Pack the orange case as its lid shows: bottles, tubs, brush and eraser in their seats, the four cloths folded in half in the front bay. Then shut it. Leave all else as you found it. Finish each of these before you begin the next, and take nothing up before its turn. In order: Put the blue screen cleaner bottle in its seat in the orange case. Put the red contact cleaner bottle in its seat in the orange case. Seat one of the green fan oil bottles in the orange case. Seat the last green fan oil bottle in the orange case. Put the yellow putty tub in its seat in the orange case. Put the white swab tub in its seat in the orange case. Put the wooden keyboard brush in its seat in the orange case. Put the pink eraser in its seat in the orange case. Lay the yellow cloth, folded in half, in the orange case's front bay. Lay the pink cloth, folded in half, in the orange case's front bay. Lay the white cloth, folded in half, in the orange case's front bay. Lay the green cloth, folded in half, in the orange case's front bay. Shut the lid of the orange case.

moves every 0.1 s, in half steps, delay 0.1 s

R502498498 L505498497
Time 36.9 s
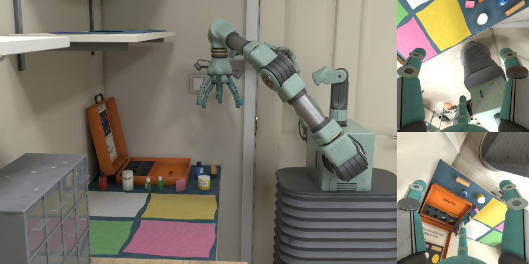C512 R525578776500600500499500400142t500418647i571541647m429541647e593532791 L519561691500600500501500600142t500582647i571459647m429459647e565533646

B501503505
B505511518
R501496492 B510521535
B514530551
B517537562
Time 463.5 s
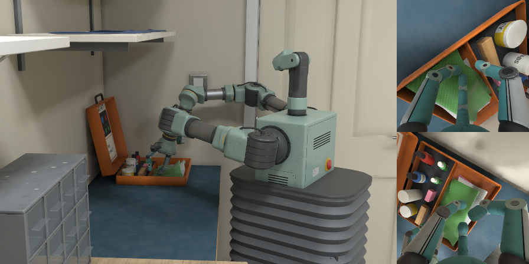C512 R475625790471593522595531494009t500500647i516509608m484510608e563567777 L460644749470595509405469506023t500535647i510494646m490494647e480577673

L518454503506502499500
L520454502
L520454502506502499500
L524454502506502499500
L524456502507502497500
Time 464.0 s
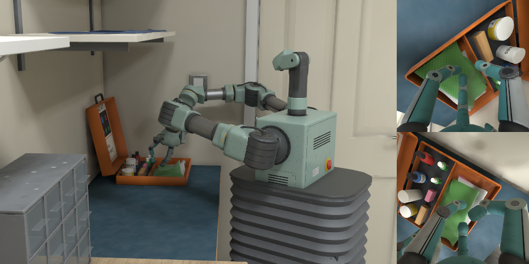C512 R475625790471593522595531494009t500500647i516509608m484510608e563567777 L463635750470595513405469506023t500535647i510494646m490494647e480571672

L524456502507502497500
L522456500507502497500
L522458502506502499500
L520460502506502499500
L516468499
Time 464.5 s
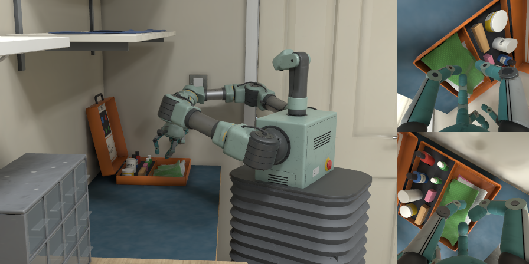C512 R475625790471593522595531494009t500500647i516509608m484510608e563567777 L468626751472594518405470506023t500535647i510494646m490494647e481565670

L513476498504502499500
L509484497
hold
hold
hold
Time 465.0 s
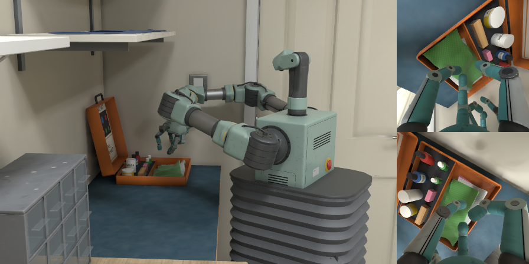C512 R475625790471593522595531494009t500500647i516509608m484510608e563567777 L470623752472594520405471507023t500535647i510494646m490494647e480564669

hold
R504496499
R508496501 B500500502
R511496506500502500500 B500501504
R516498511 B500501506
R520498514500504500500 B500502508
R525498519500504500500 B500502510
R530496524500506500500 B499502511
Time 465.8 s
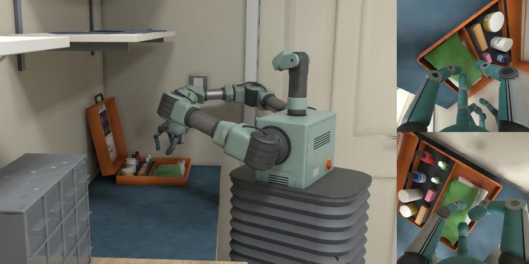C512 R474625789471593522595531494009t500500647i516509608m484510608e562567777 L468623749472594519405471505023t500535647i510494646m490494647e480564667

R534496526500506500500 B499502512
R541496532500508500500 B500503514
R543496534502508500500 B500504515
R544498536502508498500 B499504517
R548498539500508498500 L499498496 B499504518
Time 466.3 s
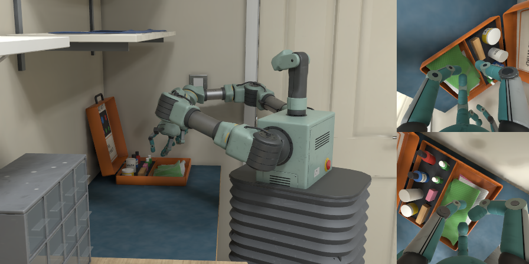C512 R474625789471593522595531494009t500500647i516509608m484510608e562567778 L463623742471594518404471500023t500535647i510494646m490494647e479564661

R553496542500510500500 B499504519
R559496547500512500500 B500504520
R560496549500512500500 B500504521
R562496552500512500500 B499504522
R564498554500512500500 B499505523
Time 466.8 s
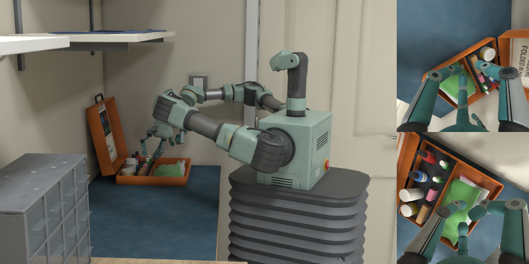C512 R473625789471593522595531494009t500500647i516509608m484510608e561567780 L455623730470594515405471493023t500535647i510494646m490494647e477564649

R568496553500512500500 B499505524
R569496555500512500500 B499505524
R569496557500512500500 B499505525
R571496559500512500500 B499505525
R571498559500514498500 B499505525
